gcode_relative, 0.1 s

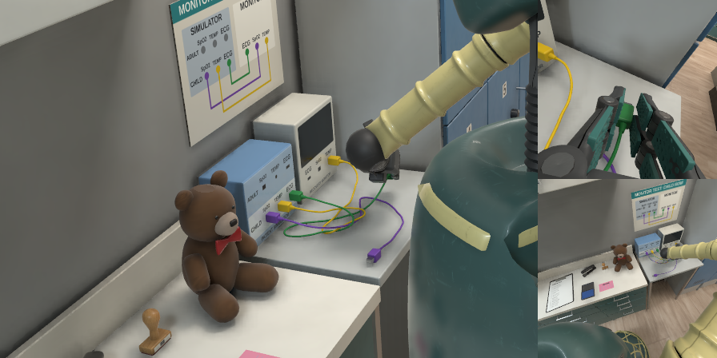R 892 -389 76, 56 -63 -54, -74 -67 1, 18. Base. Camera -629 703 905, 81 -42 -41, -50 -86 -10

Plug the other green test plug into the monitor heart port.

G91 G1 X4.8 Y8.4 Z3.0 A0.4 B0.5 C6.0 S0.1
